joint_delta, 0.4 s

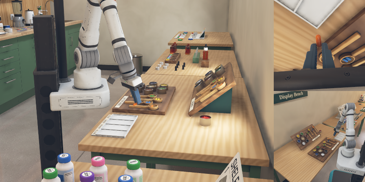R joints 68 21 127 32 37 61, 276 -350 79, 30 13 -95, -41 91 0, 9. Torso joints 474. Base. Camera 58 -1883 541, 13 96 -26, 99 -14 -1

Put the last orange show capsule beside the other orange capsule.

R476565426536659272499
